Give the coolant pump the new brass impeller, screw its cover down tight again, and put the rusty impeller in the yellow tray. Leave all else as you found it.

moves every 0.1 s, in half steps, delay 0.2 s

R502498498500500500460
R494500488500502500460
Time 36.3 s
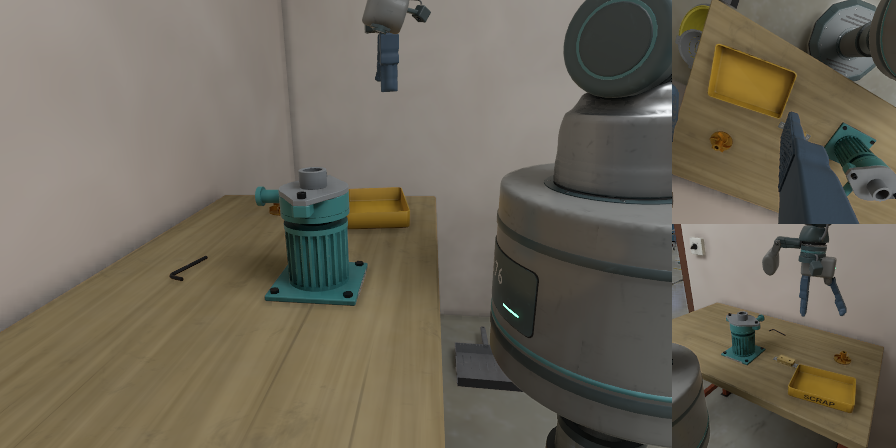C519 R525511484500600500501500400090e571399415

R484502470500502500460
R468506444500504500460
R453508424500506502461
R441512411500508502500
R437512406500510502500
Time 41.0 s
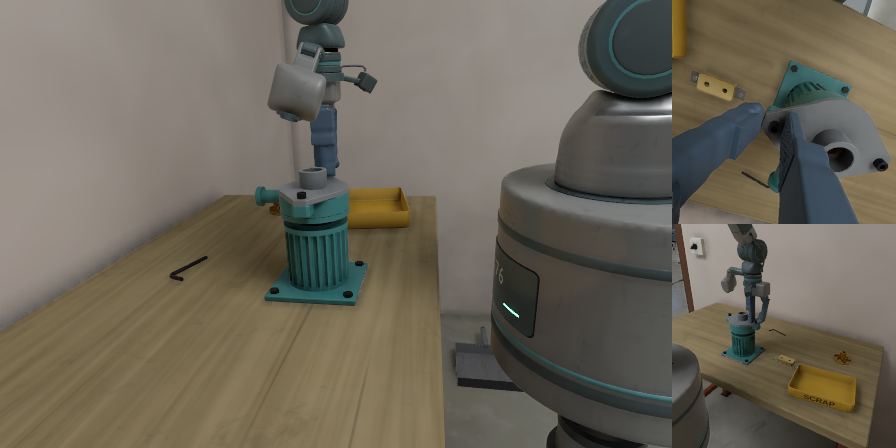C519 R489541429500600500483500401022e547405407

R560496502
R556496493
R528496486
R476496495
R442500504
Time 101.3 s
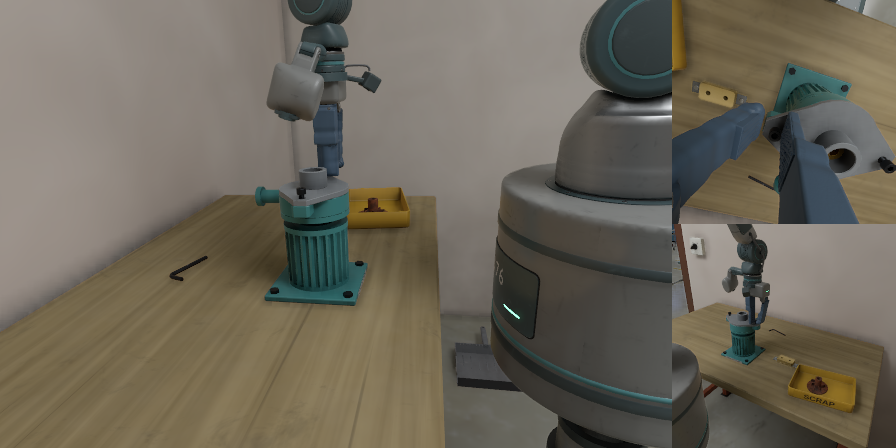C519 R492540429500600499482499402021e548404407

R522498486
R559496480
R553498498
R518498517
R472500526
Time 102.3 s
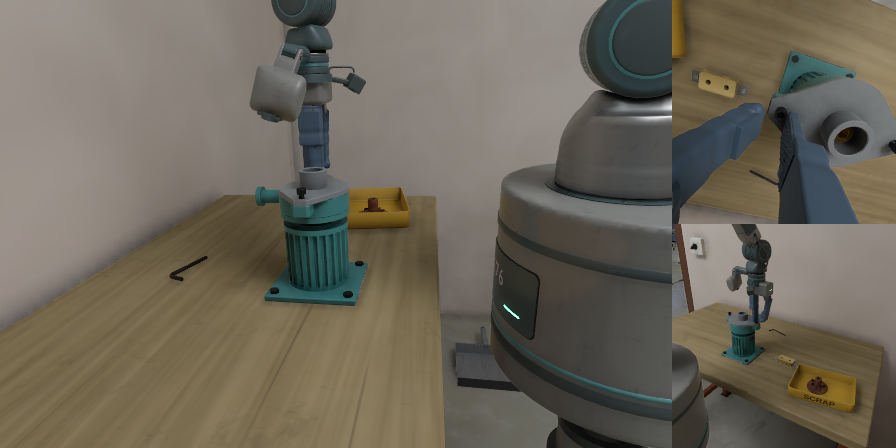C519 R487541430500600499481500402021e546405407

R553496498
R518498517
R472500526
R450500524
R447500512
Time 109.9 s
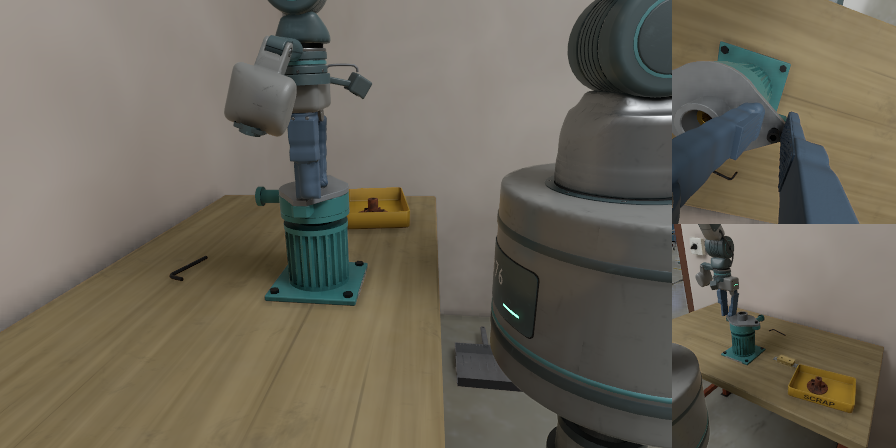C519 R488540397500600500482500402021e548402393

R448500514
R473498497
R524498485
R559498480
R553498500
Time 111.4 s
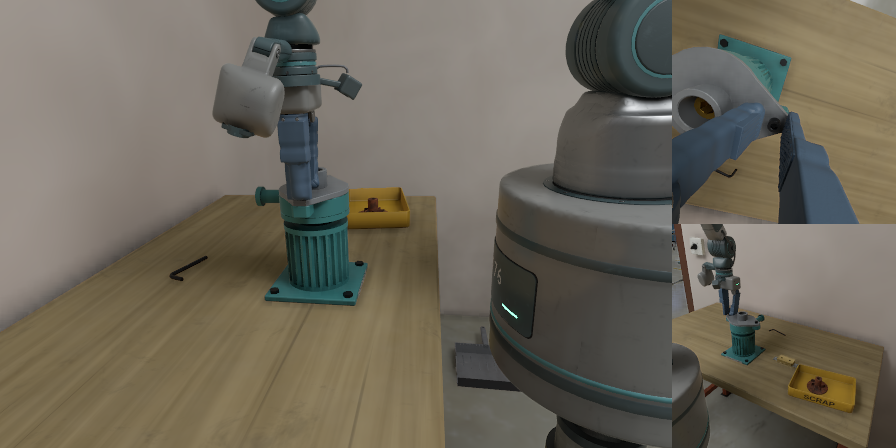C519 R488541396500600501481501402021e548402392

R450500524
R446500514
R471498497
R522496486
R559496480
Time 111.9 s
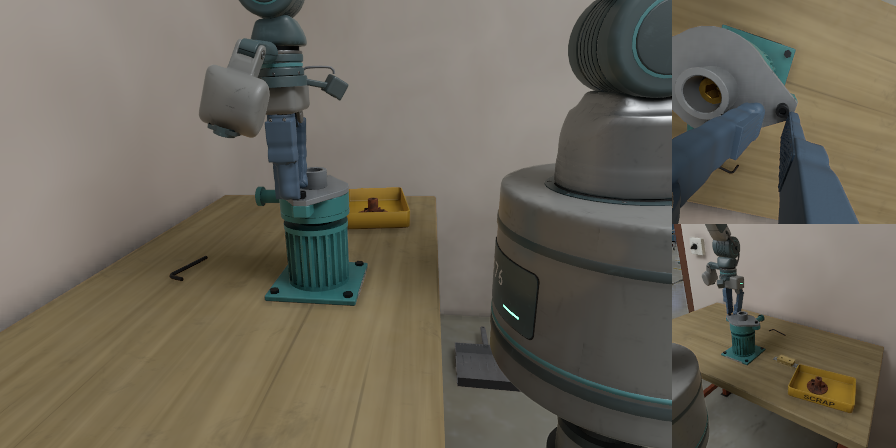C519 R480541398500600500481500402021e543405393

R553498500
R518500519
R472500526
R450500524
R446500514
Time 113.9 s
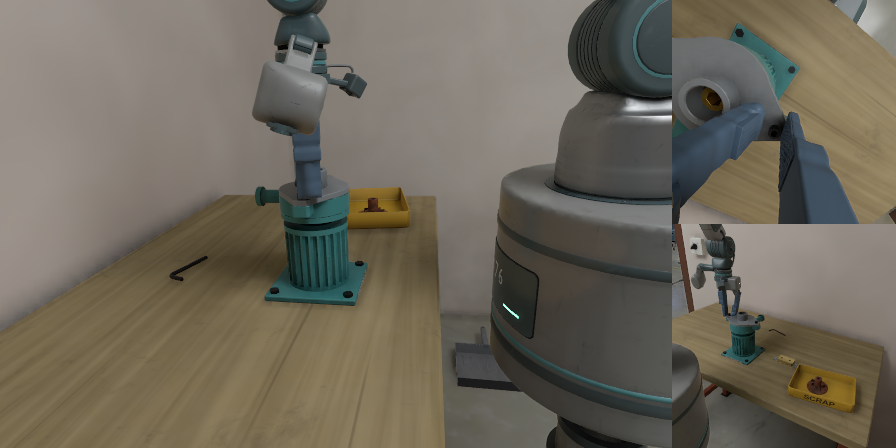C519 R488540398500600500515500401021e548403393

R465500519502540502500
R464500523504544504500
R465502525506546506500
R467502527504546508500
R469502532505548507500
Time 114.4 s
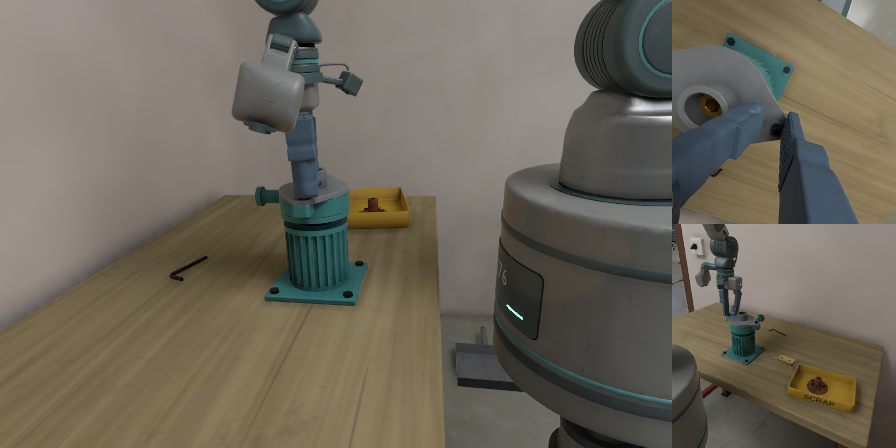C519 R487540397503600498490499401021e545404394

R472502534505544507500
R478500533508530506500
R484500533
hold
hold
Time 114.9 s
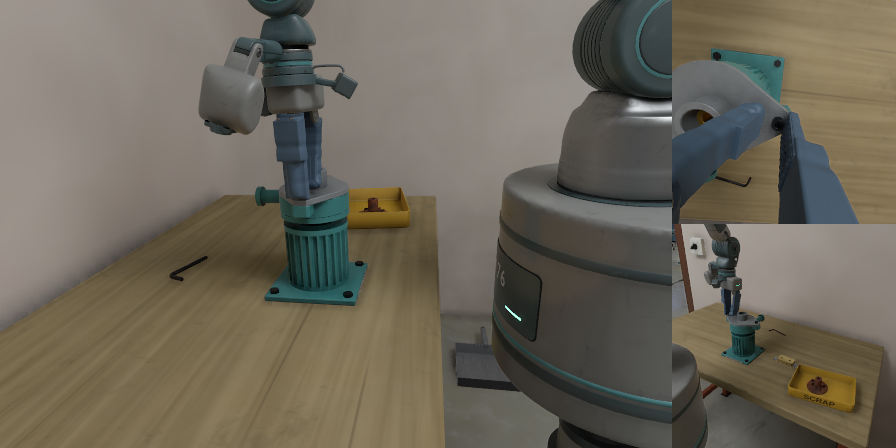C519 R485541397502600497463498407021e545404395

hold
R480496515
R471492503
R476476499
R490456496505502502540
R502432495503500503540
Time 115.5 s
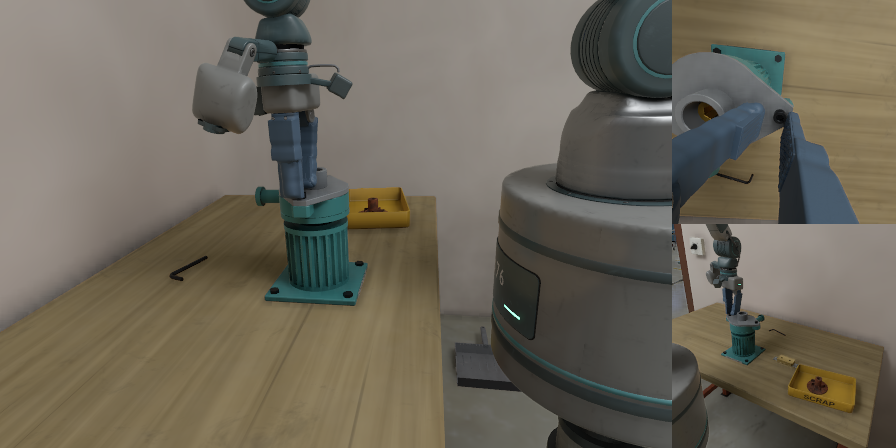C519 R481540399501600498462499407021e544404394

R504418498503500501540
R502412499500500500540
R502414499500502500528
R500426500
R502442499
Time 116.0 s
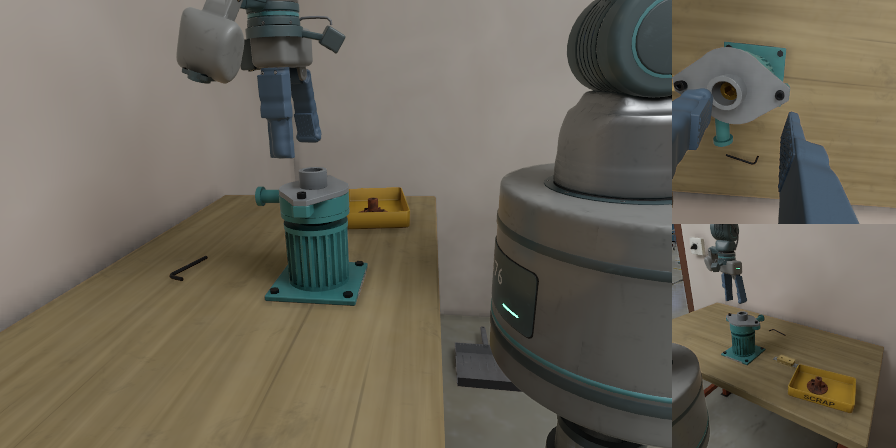C519 R481523397500600500462500407088e557399392

R502468499
hold
R503498501
hold
hold
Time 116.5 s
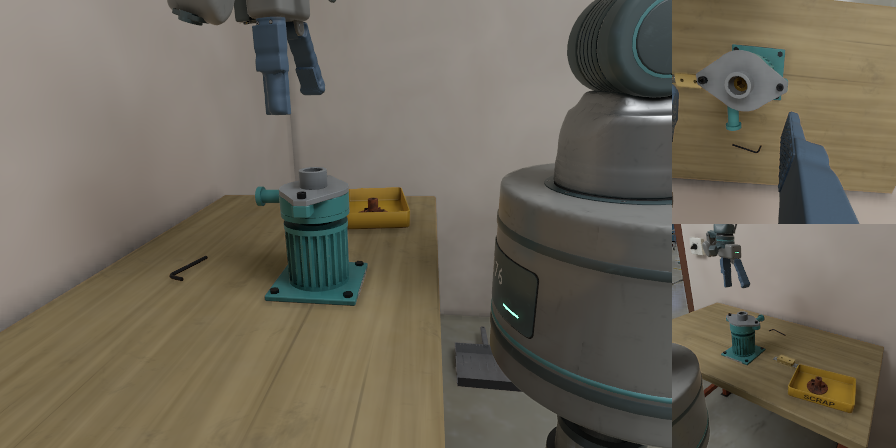C519 R481513397500600500462500408090e562398392

R502498499
hold
hold
hold
hold
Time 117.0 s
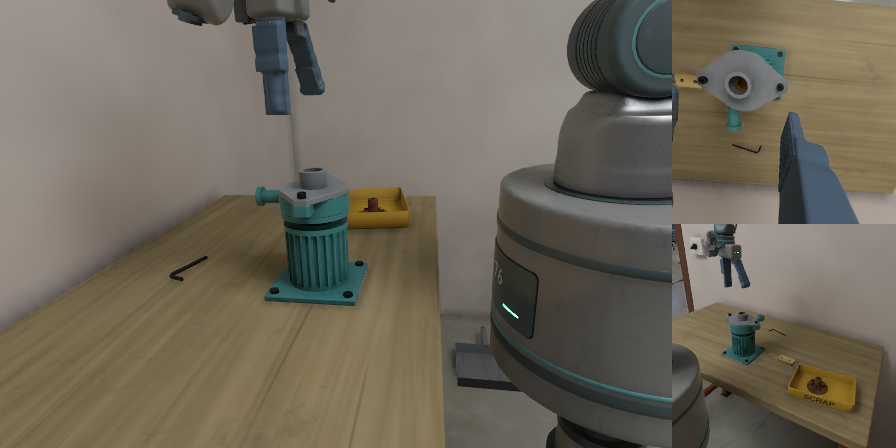C519 R481513397500600500462500408090e561398392

hold
hold
hold
hold
hold
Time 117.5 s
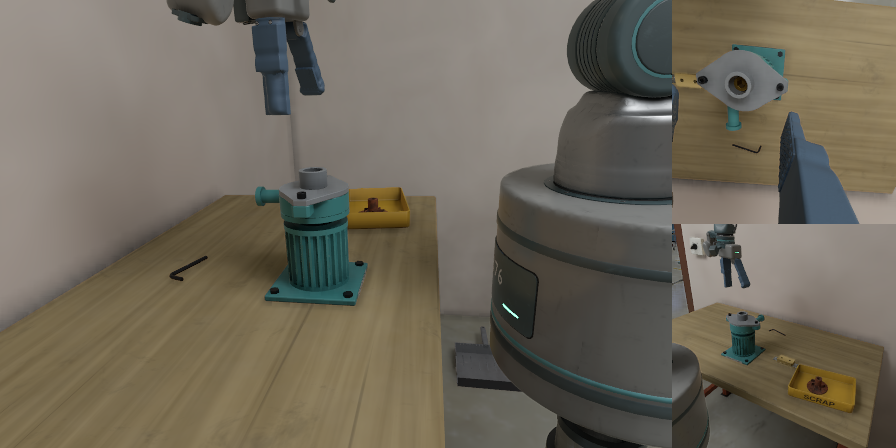C519 R481513397500600500462500408090e561398392

done
